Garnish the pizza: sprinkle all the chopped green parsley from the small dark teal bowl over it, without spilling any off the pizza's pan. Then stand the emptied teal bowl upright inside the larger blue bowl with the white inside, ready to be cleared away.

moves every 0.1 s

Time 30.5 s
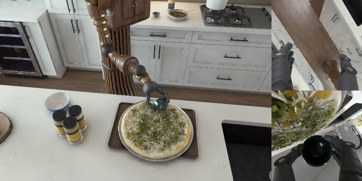C544 R532714444552541425584461538071t500453645i523529646m500542647r477538647e450698554 L676613640522592467431491428126t500576645i523426647m500426647r477426647e600605696

R476498508496498499500
R477498506496498498500
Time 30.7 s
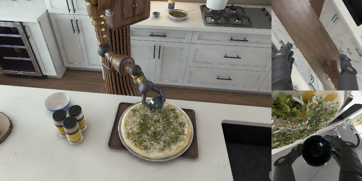C544 R528714445553539425584462539071t500453645i523529646m500542647r477538647e444699556 L676613640522592467431491428126t500576645i523426647m500426647r477426647e600605696

R479496503495499498500
R481496500495501499500
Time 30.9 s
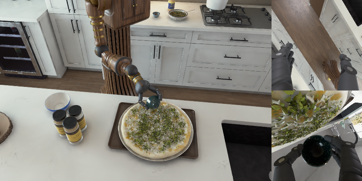C544 R522712446555535424583462542071t500453645i523529646m500542647r477538647e438700557 L676613640523592467431491428126t500576645i523426647m500426647r477426647e601605696

R483495499495502498500
R485493498494502498500
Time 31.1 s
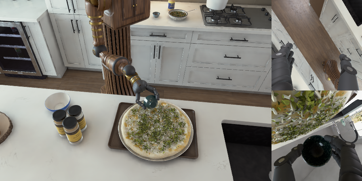C544 R518711445554531422583462542071t500453645i523529646m500542647r477538647e434700558 L676613640523592467431491428126t500576645i523426647m500426647r477426647e601605696

R488494498494502499500
R491495498495502499500
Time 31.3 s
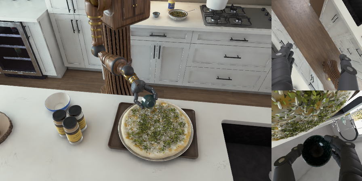C544 R516710445553527420583463542071t500453645i523529646m500542647r477538647e432700558 L676613640523592467431491428126t500576645i523426647m500426647r477426647e601605696

R495497499497501499500
hold
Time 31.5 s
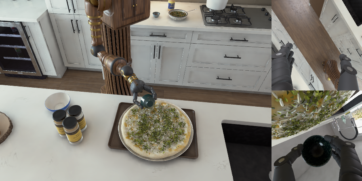C544 R515709445553525419583463543071t500453645i523529646m500542647r477538647e430700558 L676613640523592467431491428126t500576645i523426647m500426647r477426647e601605696

hold
hold
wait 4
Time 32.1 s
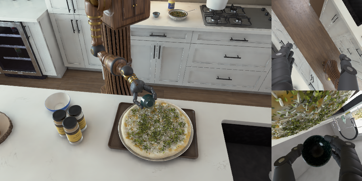C544 R515709445553525419583464543071t500453645i523529646m500542647r477538647e431700558 L676613640523592467431491428126t500576645i523426647m500426647r477426647e601605696

R495498502499501504500
R489497504499501508500
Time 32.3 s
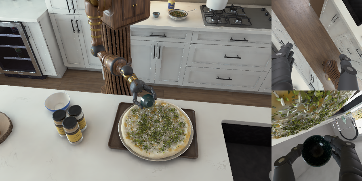C544 R514709445552526419584466542071t500453645i523529646m500542647r477538647e430700559 L676613640523592467431491428126t500576645i523426647m500426647r477426647e601605696

R483496506499501512500
R478494507499501515500
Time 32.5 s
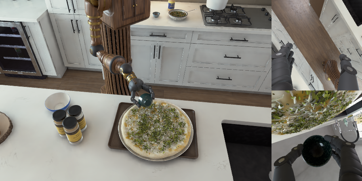C544 R511709446549530418587474542071t500453645i523529646m500542647r477538647e428700560 L676613640522592467431491428126t500576645i523426647m500426647r477426647e601605696

R473493508499501518500
R468493509499502522500
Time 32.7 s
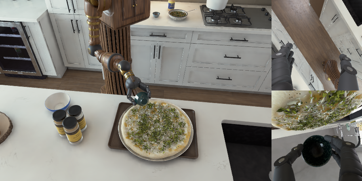C544 R505707448544535417590486542071t500453645i523529646m500542647r477538647e424700560 L676613640523592467431491428126t500576645i523426647m500426647r477426647e600605696

R463494509500502525500
R460494509500502526500
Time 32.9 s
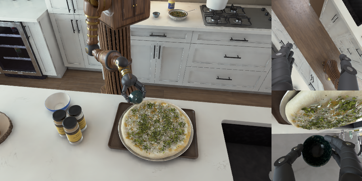C544 R497706450535543417591504541071t500453645i523529646m500542647r477538647e420699560 L676613640523592467431491428126t500576645i523426647m500426647r477426647e601605696

R457495510501502527500
R456495509502503527500
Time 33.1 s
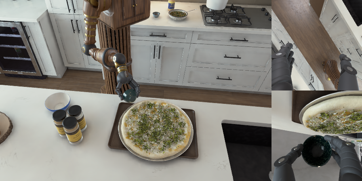C544 R487705452525549416589522540071t500453645i523529646m500542647r477538647e414698560 L676613640522592467431491428126t500576645i523426647m500426647r477426647e601605696

R454496508503503527500
R453497508504503527500
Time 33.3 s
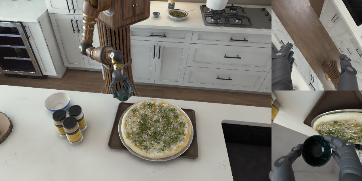C544 R477704453513554417583539539071t500453645i523529646m500542647r477538647e409696558 L676613640522592467431491428126t500576645i523426647m500426647r477426647e601605696

R452498507506503527500
R451499506507503527500
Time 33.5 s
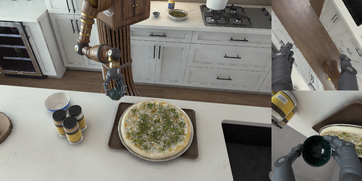C544 R466704455500559419574554539071t500453645i523529646m500542647r477538647e403694556 L676613640522592467431491428126t500576645i523426647m500426647r477426647e601605696

R449500506509503526500
R447501505511503525500
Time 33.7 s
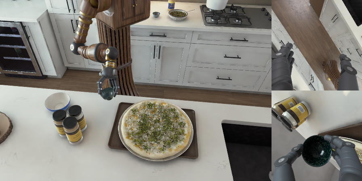C544 R454704456486562423563566542071t500453645i523529646m500542647r477538647e396690552 L676613640522592467431491428126t500576645i523426647m500426647r477426647e601605696

R446502504513503524500
R446503504516503523500
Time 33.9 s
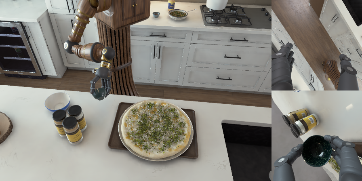C544 R445704457476564427554571545071t500453645i523529646m500542647r477538647e388684546 L676613640522592467431491428126t500576645i523426647m500426647r477426647e601605696

R447503503518503521500
R447503503520502519500
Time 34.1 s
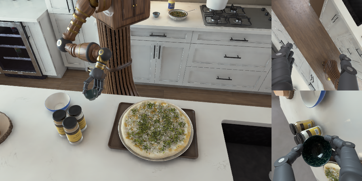C544 R430705458461568438540573556071t500453645i523529646m500542647r477538647e381676539 L676613640523592467431491428126t500576645i523426647m500426647r477426647e601605696

R448503503522502517500
R449503502523503515500
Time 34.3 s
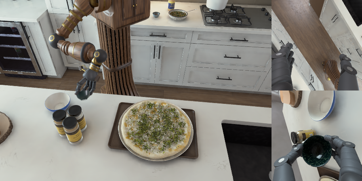C544 R419706459451571450530568567071t500453645i523529646m500542647r477538647e373664532 L676613640523592467431491428126t500576645i523426647m500426647r477426647e601605696

R452503502524502513500
R454502502526502510500
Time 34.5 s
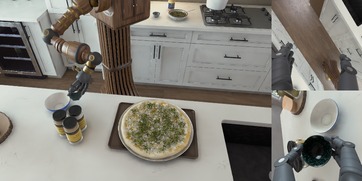C544 R408707459443573463525558578071t500453645i523529646m500542647r477538647e369654526 L676613640523592467431491428126t500576645i523426647m500426647r477426647e601605696

R458501502526502508500
R461500502526501505500
